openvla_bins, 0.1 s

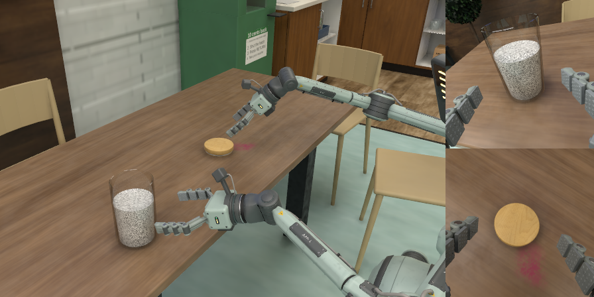R 29 -72 1415, -69 57 45, 18 -46 87, 116. L -125 144 989, -93 8 37, 30 -44 85, 116. Camera 685, 1 -89 -46

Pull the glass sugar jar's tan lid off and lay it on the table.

132 125 125 128 128 128 255 133 126 125 128 128 128 255
